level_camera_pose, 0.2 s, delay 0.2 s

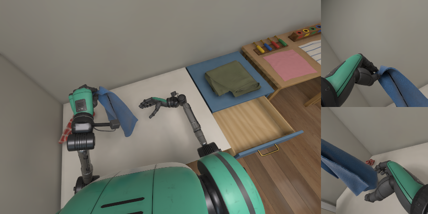R -156 773 441, -75 22 -62, -64 0 77, 82, tips 15 -2 124, 21 95 126, 4 95 125, -13 95 122, -28 96 107. L -303 462 356, -17 65 74, 14 76 -63, 1, tips 19 -37 125, 22 -54 127, 1 -52 126, -13 -47 122, -28 -49 109. Base. Camera 1714, -8 86 51, 100 9 0
R461693360425522438436500577082t500500500i500500500m500500500r500500500l500500500 L424615339483565574514576437001t500500500i500500500m500500500r500500500l500500500 B500500500

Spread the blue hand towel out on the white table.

R451696352425522438436500577071t500506500i500495500m500493500r500496500l500495502 L424615339483565574514576437000t502458476i496530485m504514492r500499500l501500500
